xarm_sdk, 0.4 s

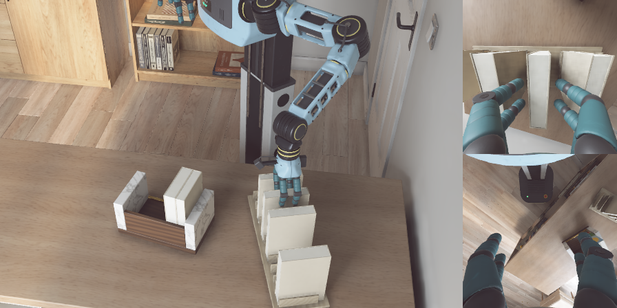R 282 45 507, 0 0 -100, 0 100 0, 112, tips 19 -66 131, 19 66 131, -19 66 131, -19 -66 131. L 266 606 182, 4 8 -100, -42 -90 -9, 46, tips 19 31 132, 19 -32 131, -19 -32 131, -19 32 131. Base. Camera 1015 1473 1299, -42 -64 -65, -84 55 0
right.set_servo_cartesian([281.9, 45.5, 506.7, -179.9, -0.1, 180.0])
right.set_gripper_position(850)
right.move_thumb(18.6, -65.8, 131.2)
right.move_index(18.6, 65.7, 131.2)
right.move_middle(-18.6, 65.7, 131.2)
right.move_ring(-18.6, -65.7, 131.2)
left.set_servo_cartesian([265.8, 605.6, 182.2, -175.0, -0.1, -25.0])
left.set_gripper_position(353)
left.move_thumb(18.6, 30.8, 131.5)
left.move_index(18.6, -31.8, 131.2)
left.move_middle(-18.6, -31.8, 131.2)
left.move_ring(-18.6, 31.5, 131.2)
base.move(0.0, 0.0, 0.0)

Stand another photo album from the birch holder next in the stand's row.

right.set_servo_cartesian([282.0, 45.7, 506.6, -179.9, -0.1, 180.0])
left.set_servo_cartesian([266.3, 605.9, 182.2, -175.0, -0.2, -25.0])
left.set_gripper_position(89)
left.move_thumb(18.6, 18.9, 131.4)
left.move_index(18.6, -19.2, 130.9)
left.move_middle(-18.6, -18.7, 131.0)
left.move_ring(-18.6, 18.3, 130.9)
base.move(0.1, 0.0, 0.0)
